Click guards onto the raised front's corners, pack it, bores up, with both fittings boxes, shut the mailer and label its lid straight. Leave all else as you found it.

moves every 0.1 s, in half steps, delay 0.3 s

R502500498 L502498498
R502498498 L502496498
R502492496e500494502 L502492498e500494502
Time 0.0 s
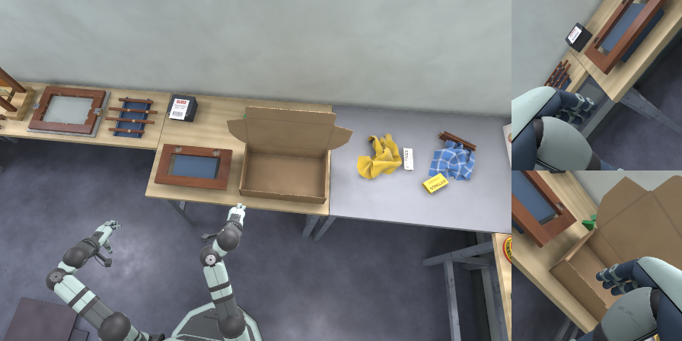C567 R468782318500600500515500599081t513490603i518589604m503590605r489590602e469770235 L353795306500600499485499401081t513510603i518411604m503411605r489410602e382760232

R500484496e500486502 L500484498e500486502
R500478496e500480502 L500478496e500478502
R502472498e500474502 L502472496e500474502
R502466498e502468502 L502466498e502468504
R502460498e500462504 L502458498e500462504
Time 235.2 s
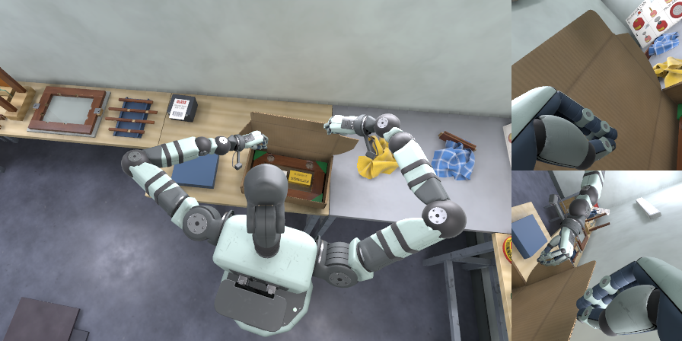C567 R555734383484593533404478518000t513534605i520541605m506542605r492535551e601687295 L498784393545589513421546460000t512466603i520460605m505460605r492465551e393731355

R584554547468538501500 L578510487535506471500
R580570549472536505500 L582510487535500469500
R572582549478532507500 L582510487535494469500
R562590550484528507500 L582510487535490469500m501501499
R552594550488522506500 L582510487533482471500e602604504
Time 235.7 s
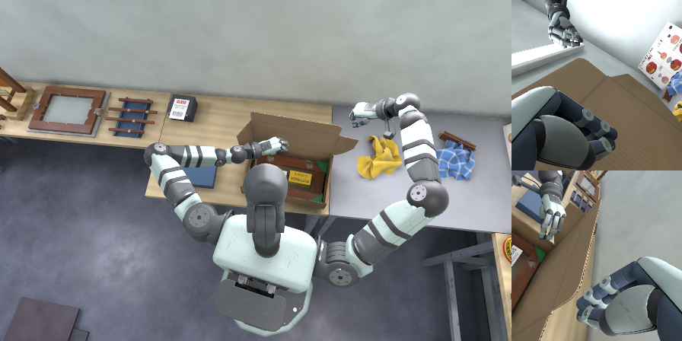C567 R580743395494600497417497556000t513534605i520541605m506542605r492535551e596693313 L522786391569565532434574492000t512465603i520460605m504459605r492465551e412748369

R546592546490518506500 L577510485529476473500
R527558527496510504500 L548506490517482481500m500501500
R508520508
R496498496502502500500
L494496496502500500500
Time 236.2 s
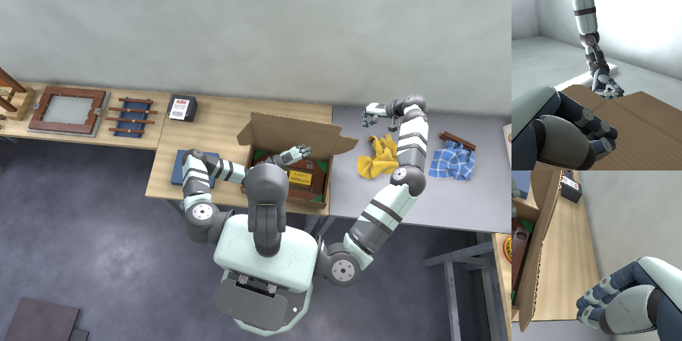C567 R595767408485598485431501572000t513534605i520541605m506542605r492535551e595716329 L544789389575534557455589508000t512466603i520460605m505460604r492465551e436771370

hold
hold
hold
hold
R494496494
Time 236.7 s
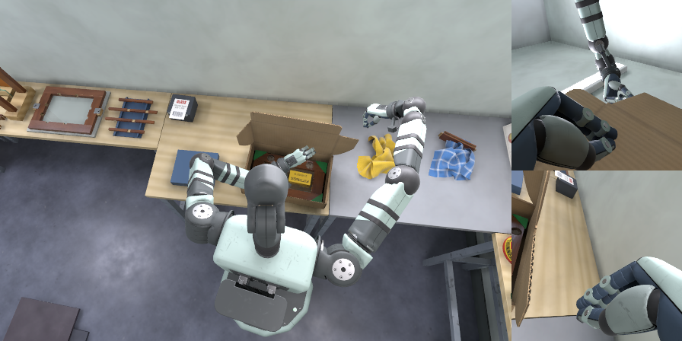C567 R595768409485598486432500573000t513534605i520541605m506542605r492535551e595716329 L544789389575531559456589509000t512466603i520460605m505460605r492465551e437771370

hold
hold
hold
R482516495 L502500512
R468534493 L507498526
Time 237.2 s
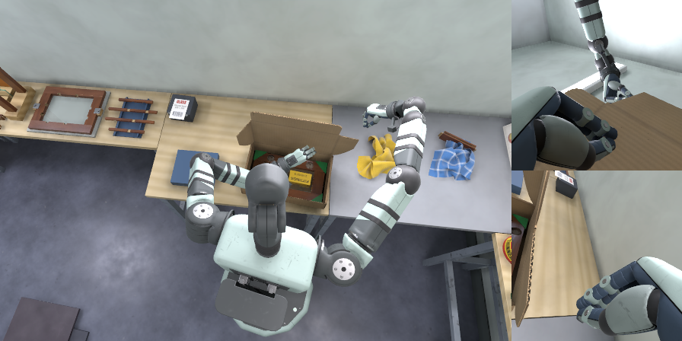C567 R595768409485598486432500573000t513534605i520541605m506542605r492535551e595716329 L544788389575531559456589509000t512466603i520460605m505460605r492465551e437771370

R464540493 L509498532
R464540495 L509500532
R464540493 L509498532i499500500
R470536489 L507498528
R479524481 L505498518
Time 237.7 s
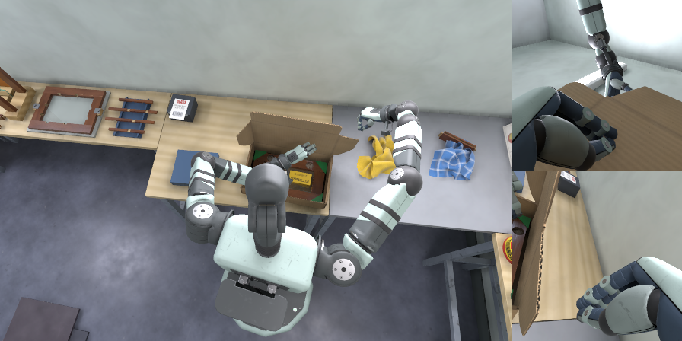C567 R590774408485598485432500573000t513534605i520541605m506542605r492535551e596715328 L546789394575531559456589509000t512466603i520460605m505460605r492465551e438770371

R491512474 L500498504
R497504468
R499500466500502500500
R499500466500512500500
R497500466500522500500e528486461
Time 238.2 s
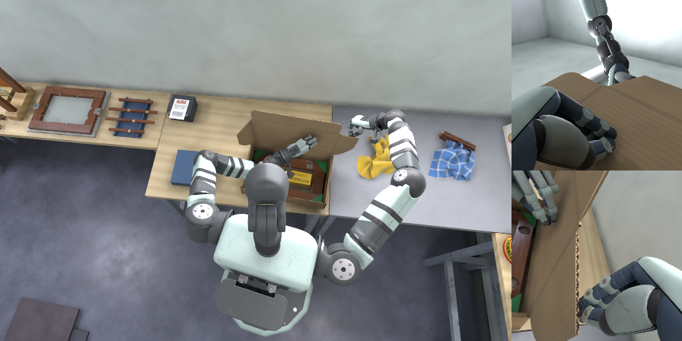C567 R584783404485598485432500573000t513534605i520541605m506542605r492535551e599713325 L548789400575531559456589509000t512466603i520459605m505460605r492465551e440769371

R493500464500530500500t501507498i499496499m499496499e530486457 Li500501500
R489500464500534502500t501512495i497491496m499493497r500500499
R483500467500534502500t502516493i497491497m499492496r500500498
R479500469500536500500t501514494i497492497m499493496
R475500471500536500500t501515493m498493496r500501498 Li499502499
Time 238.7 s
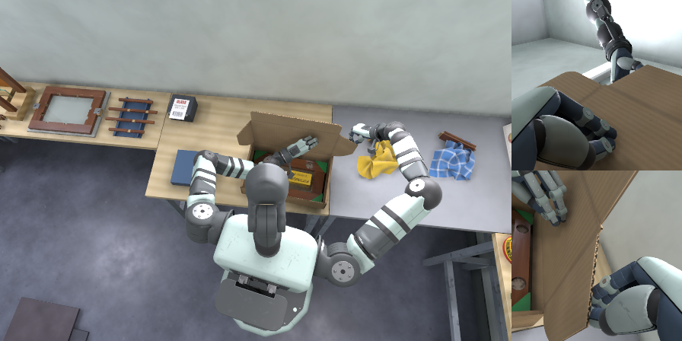C567 R584783396483598488444500583000t513535605i520542605m506542605r492535551e605709316 L548789400575531558456589509000t512466603i520459605m505460605r492465551e440769371

R471500473498536502500t501513495m498494497 Lt500499499
R469500477498536502500t501514494m499494496
R467500481500536500500t502515493i497491496m499493496 Li500501500
R463500483500536500500t501510496i498494498m499496498r499500499
R463500485498536502500t500504498i500497499m500499499r499501498
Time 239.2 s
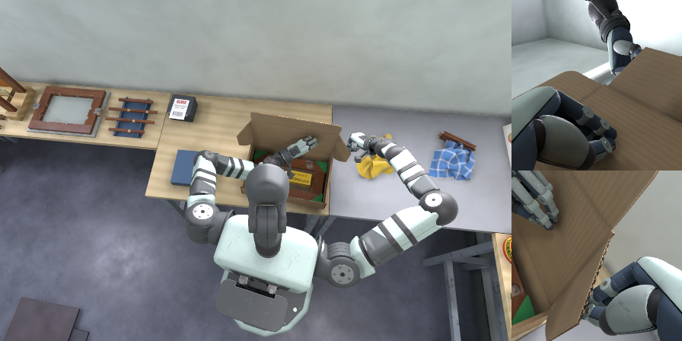C567 R579784389480598495474500597000t513537604i520542605m505540605r492536548e610705305 L548789400575531558456589509000t512466603i519459605m505460604r492465551e440769371

R462500491498534502500t501500499i501498499m501501500r500500499
R460500496498534500500r500499501
R460500502500524500500t500501499r500499503
R462498503500516500500r500499503
R474498501i500501500
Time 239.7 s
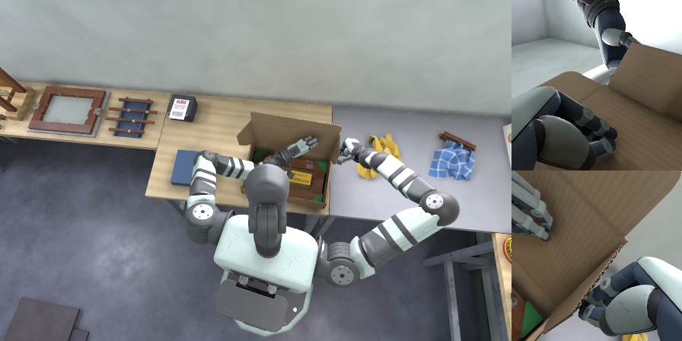C567 R572784385479598502508500600000t513536604i520542605m505541605r491536547e607701305 L548789400575531559456589509000t513466603i520459605m505460604r492465551e440769371

R488498500
Rr500500501
Ri501502500m500499500 Lt499498500
R500498498t501502499 L494498490
R512500494500490500500t500497500i503510503m500505501r500499501 L468502455t499505501i502492502m500493501r500500501e472510491
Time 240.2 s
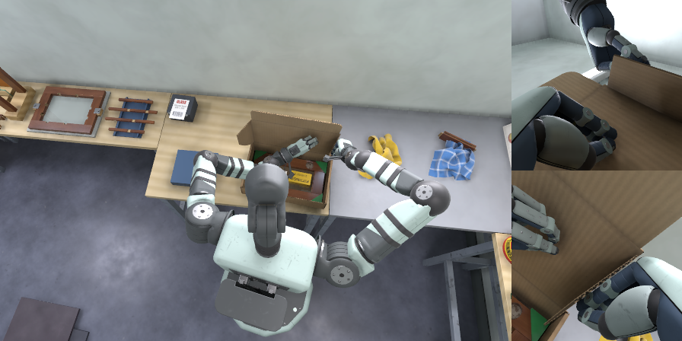C567 R565784386480598504521500598000t512534604i519539605m504541604r491535550e602698311 L548789400575531559456589509000t513466603i520459605m505460605r492465551e440769371

R528500487500480500500t500487501i503517503m501516502r500499503 L445502418t499518502i502482502m501482502r500501503e449514484
R535500483502476500500t500480500i502524501m501520501r500499504 L445482416502502500500t499526501i500474501m500474501r500501504
R537500481502478500500t500483500i501517499m500517500r500500504 L459452436502504502500t500521500i500480499m500481499r500501504
R535498475500488500500i499513497m500510500 L483416469502508504500i499486498m500486499
R531492471i499512496 L500390492500510506500
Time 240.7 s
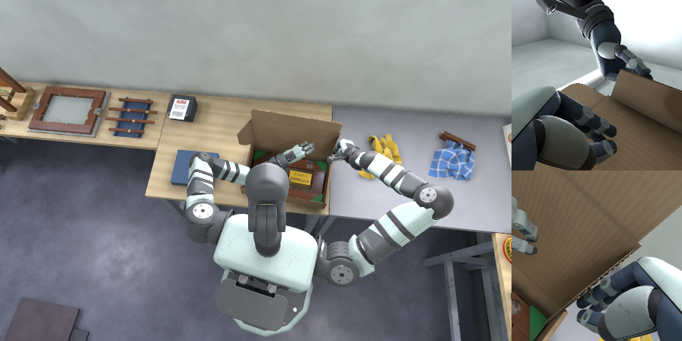C567 R569785385480598503514500599003t512530604i521546607m505546605r491534552e605699307 L542789391575531559456589509007t512472604i521453607m505453606r492466552e434771370

R529488465500506500500t500499500i498509497m500502499e522508455 L506374502500510506500t501501500
R526486459500510500500m500501499 L506370502502512508500e473398517
R520482461500512500500t501501501i499497502 L506372502500516510500e468388507
R517476463500512500500i500495502 L504370508499518514500e466376497
R515474467500514500500i501495502 L499374520497524522500
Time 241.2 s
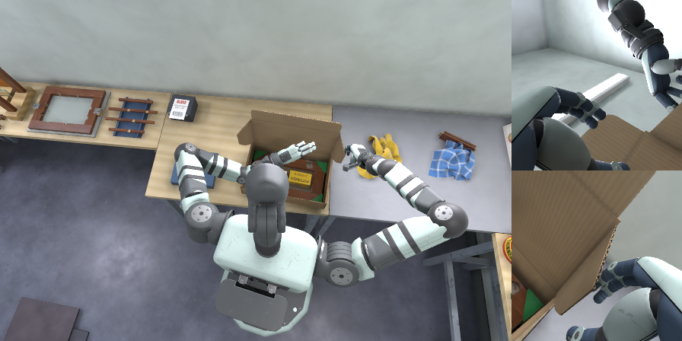C567 R579783377479598502507500600040t512513604i520569603m505564605r491534556e614703293 L538763384577534553452587513050t512492604i520430605m505430605r492467556e423749374

R511472472500514500500 L491386532491526532500
R503466482502512498500 L476414547484524541500
R494460492504508498500i500499500 L458450558476518545500
R484454505506502500500 L441478566468512547500
R478452513506500500500 L429496571464504547500
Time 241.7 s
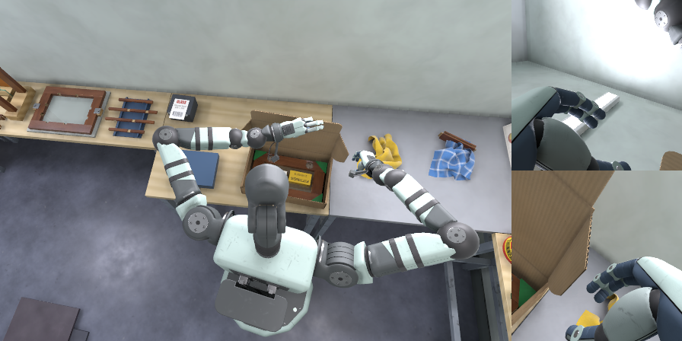C567 R583777369479598505518499598038t513514605i520565605m505564605r491534556e615702283 L539733388579549538441578521050t512492604i520430605m505430605r492467556e416721371

R475452517508500498500 L421506569462496546500
R475454517508500498500 L414508563462490542500
R473454517510498500500 L410502556461484538500
R471456519510498502500 L408498552459480534500
R469458521510500502500 L412498543459476530500
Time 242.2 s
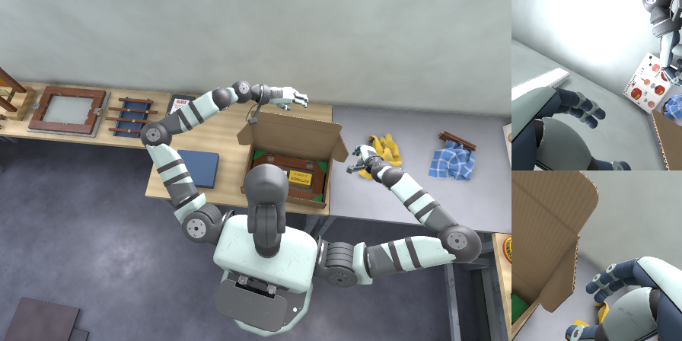C567 R580766371481598511521493598037t513514605i520564605m505564605r491534556e612696282 L522729405553584512415552507050t512492604i520430605m505430605r492467556e416706365

R469462521512500500500 L411500537459472528500
R469464523512498502500 L415504531459470524500
R467464523512498504500 L417510525459466522500
R467464523512498504500 L423524519459464518500
R465464523512498504500 L425538515459464516500e517508513
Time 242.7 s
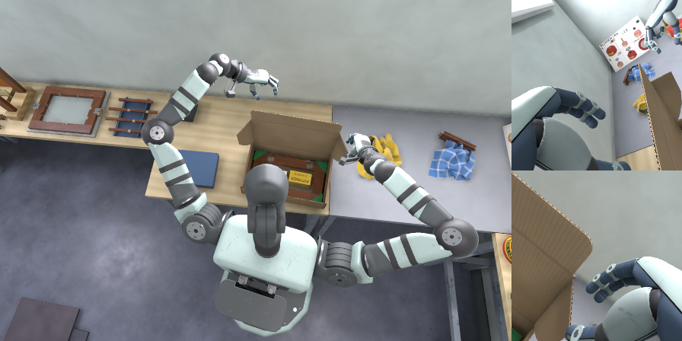C567 R571754378481596521520483596037t513514605i520564605m505564605r491534556e607690285 L494730419525595481406519470050t512492604i520430605m505430605r492467556e422696362

R465468523512498504500 L430556509458464512500
R465472525514498505500 L440574504462466507500
R465472525514498505500 L446596500466468505500
R465476525512498506500 L454614498468470505500
R465490525512498508500 L466620497474474503500
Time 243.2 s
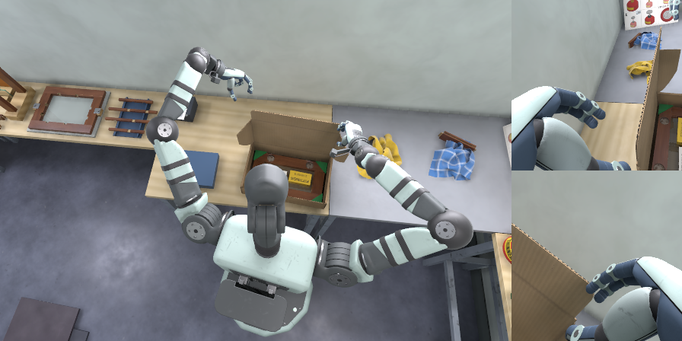C567 R562745384477593530519474595037t513514605i520564605m505564605r491534556e603686288 L476738423523586455419491442050t512492604i520430605m505430605r492467556e423697364

R465504525514498509500 L476622497482480501500
R467510525514498509500e502518540 L482622497486484501500
R469510523512496510500 L484614495486486501500
R480506513 L492570494492492500500
R496500500502500502500 L498522496
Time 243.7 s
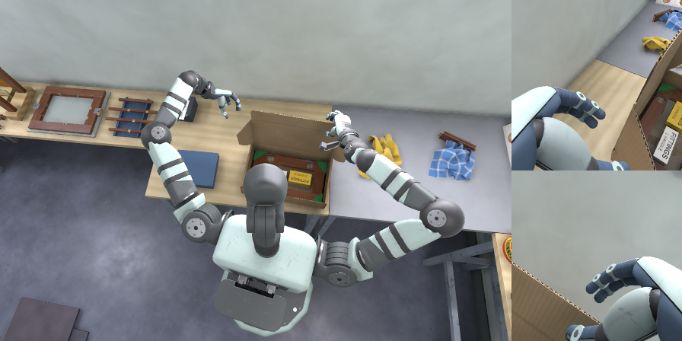C567 R552742393471587540519464591037t513514605i520564605m505564605r491534556e600686295 L465767422534573441437471428050t512492604i520430605m505430605r492467556e413712367

R502496494
hold
hold
hold
R502502500 L502498500
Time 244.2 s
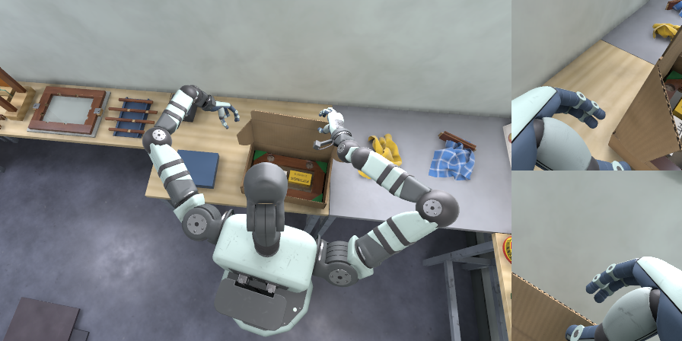C567 R547743396467583544519460590037t513514605i520564605m505564605r491534556e600688300 L462783422538569438442466426050t512492604i520430605m505430605r492467556e411721368

R504502500 L504498498
R504500500
hold
hold
R494512506
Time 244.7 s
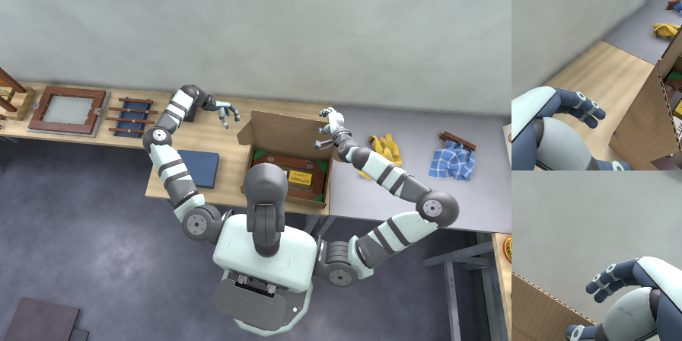C567 R548743397466583544519460590037t513514605i520564605m505564605r491534556e600688300 L463783422538569438442466426050t512492604i520430605m505430605r492467556e411721368

R489526514502500500500
R487532521
R487532521 L502498498
R487532519
R489528516502500500500
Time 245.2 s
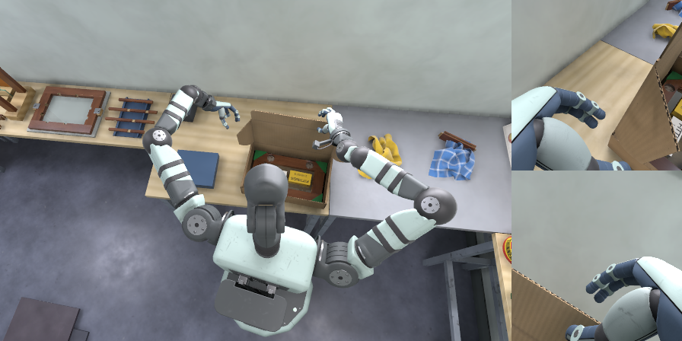C567 R547746399466583545519460589037t513514605i520564605m505564605r491534556e599689304 L463783422538569438442466426050t512492604i520430605m505430605r492467556e411721368

R494516508
R498506500
hold
hold
Rt500502500i500498500m500499500
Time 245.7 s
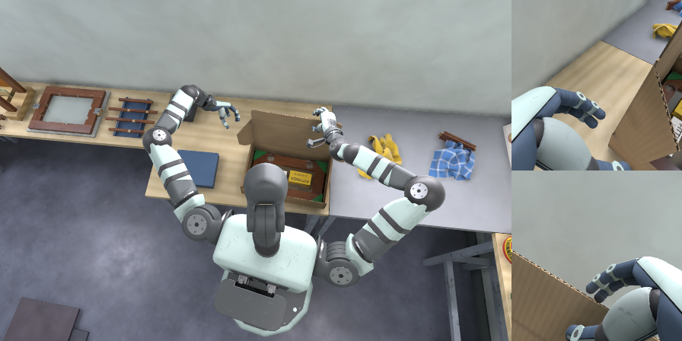C567 R543753404467582546519458589037t513514605i520564605m505564605r491534555e597692312 L463783422538569438442466426050t512492604i520430605m505430605r492467556e411721368

Rt500505500i500495500m500496500
Rt500506500i500495500
Rt500505500i500495500m500496500
Rt500505500i500495500m500496500
Rt500505500i500495500m500496500
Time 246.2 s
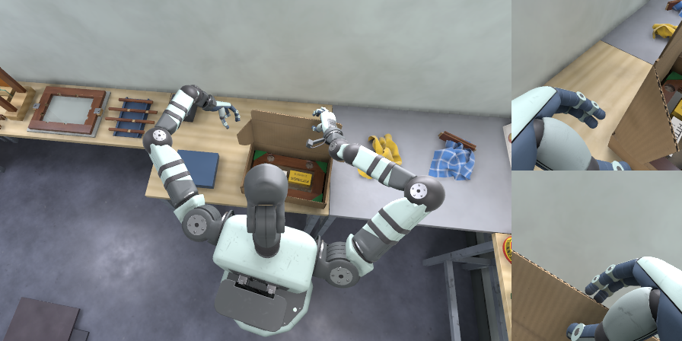C567 R543753404467582546519458589032t513517605i520561605m505562605r491534555e596692312 L463783422538569438442466426050t512492604i520430605m505430605r492467556e412721368

Rt500505500i500495500m500496500
Rt500505500i500495500m500496501
Rt500505500i500494500m500496501
Rt499506500i500494500m500495500
Rt499506500i500494500m500494500
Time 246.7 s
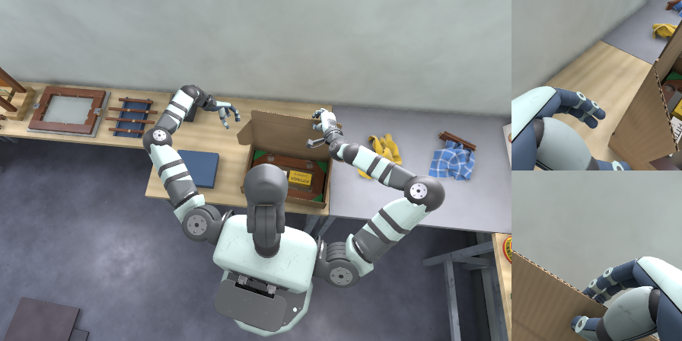C567 R543753404467582546519458589017t513525605i520553605m505556605r491534555e596692312 L463783422538569438442466426050t512492604i520430605m505430605r492467556e411721368

Rt500506500i500494500m500494500
Rt500501500i500494500m500494500
Rt500501499i499498499m500494499
Rt501509497i498494498m500497498
Rt502523491i496488495m500493495r500500499
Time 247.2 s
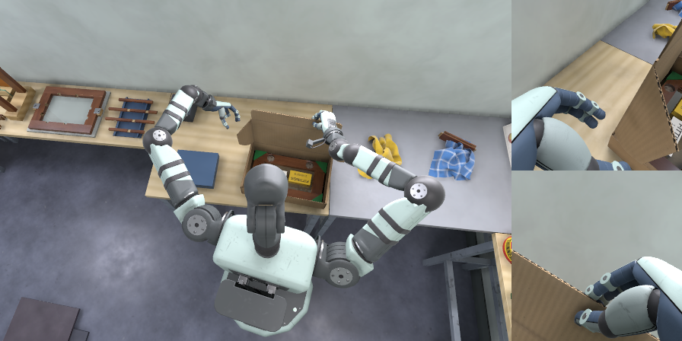C567 R543753404467582546519458589003t513531606i521546607m505547606r491534555e596692312 L463783422538569438442466426050t512492604i520430605m505430605r492467556e411721368

Rt504534483i495483492m499489493r500500498
Rt505537479i495482491m499488493r500500498
Rr500500498
Rr500500498
Rt505534480r500500498
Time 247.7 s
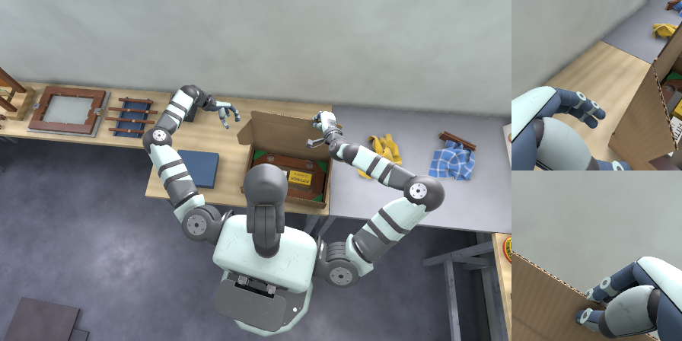C567 R543753404467583545519459589000t513532605i521543606m506542603r491534553e596692312 L463783422538569438442466426050t512492604i520430605m505430605r492467556e411721368

hold
Rt505534481m499488492r500501498
hold
hold
R500502498t504533481m498487492r500501498
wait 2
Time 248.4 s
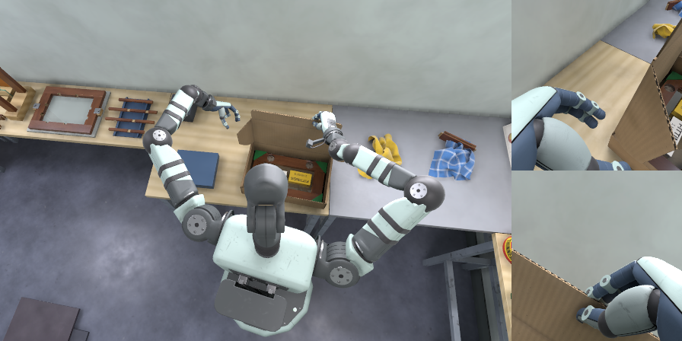C567 R543754404466583545519459589000t513534604i521544606m506543604r491536549e596692312 L463783422538569438442466426050t512492604i520430605m505430605r492467556e411721368

R500502496
R497504482506500498500
R493508466512500498500
R492510458516500497500
R492510458516500495500
R492512460514500495500
R493512462514500497500
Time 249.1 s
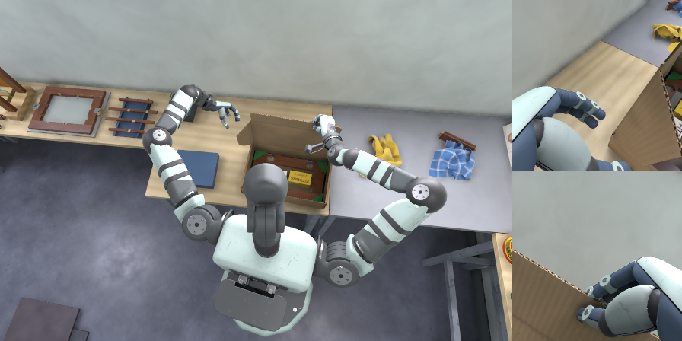C567 R542754399467579552518452586000t513534604i521544606m505543604r491537547e599693310 L463783422538569438442466426050t512492604i520430605m505430605r492467556e411721368

R493514464518500495500
R493516468522500495500
R493518474520500495500
R495518484516500495500e533590523
R498518490516500495500e527608531
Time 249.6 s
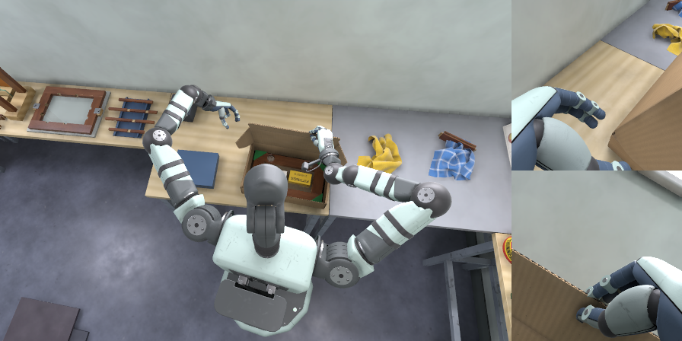C567 R540756391470572562516440578000t513534604i521544606m505543604r491537547e602697309 L463783422538569438442466426050t512492604i520430605m505430605r492467556e412721368

R502520496518500495500e516626539
R506524504522502493500e500638546
R510530510526502493500e491634538
R512540512530502493500e485628523 Le500504502
R513550514532504493500e486620509
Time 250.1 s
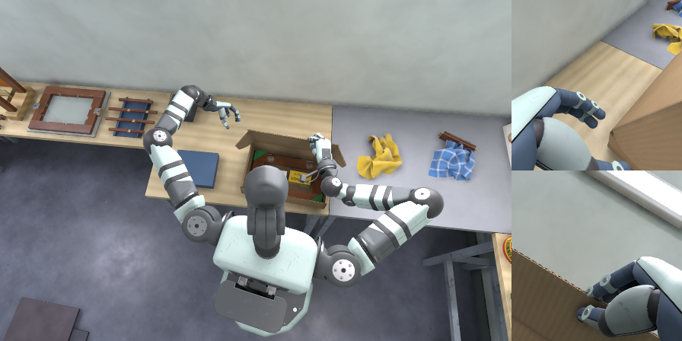C567 R539758386472560575513425565000t513534604i521545606m505543604r491537547e610727317 L463783421538569439442466426050t512492604i520430605m505430605r492467556e412721368

R513556514530504493500e488606496
R513548514528502495500e488586488
R512542510528500495500e487572484
R510536504528500493500e487564482
R510534502526502493500e485560483
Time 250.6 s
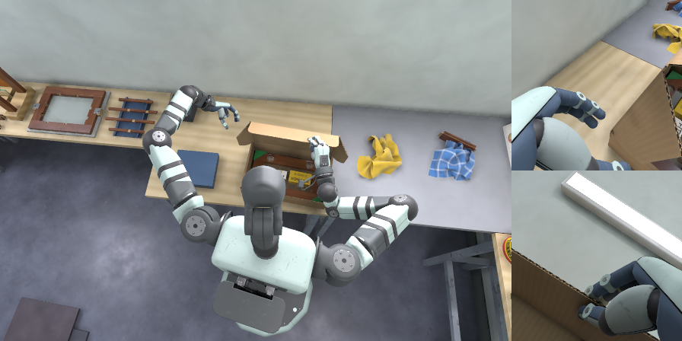C567 R539765389475538589509409542000t513536604i521545606m506546604r491537547e606754319 L463783422538569438442466426050t512492604i520430605m505430605r492467556e412721369

R510536504526502493500t505532481e481556485
R510536506524500493500e481548487
R510536506520500495500e481544487
R510536508514502497500e482538489
R510534506508502498500e484532491
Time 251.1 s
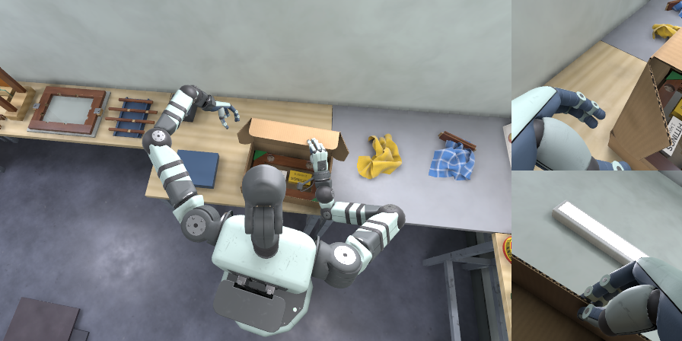C567 R539771391477515596503401516000t513535604i521545606m506547605r491537547e602770315 L463783421538569439442466426050t512492604i520430605m505430605r492467556e412721368

R510522502498500498500e498514488
R508504498488500500500e515496485
R508482494474500505500e531484475
R508466490462500507500m498481489e541476466
R505454486452500508500e543462472
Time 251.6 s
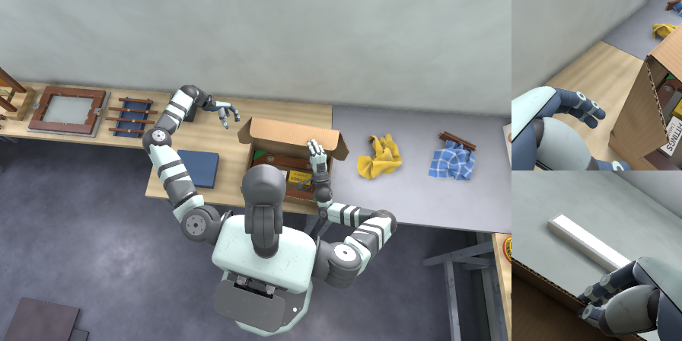C567 R540775392477507597502400508000t513535604i521545606m506549605r491537547e599776313 L463783422538569438442466426050t512492604i520430605m505430605r492467556e412721368

R505450484448500510500
R505466486464500507500
hold
R506498496t506532480m499484491
hold
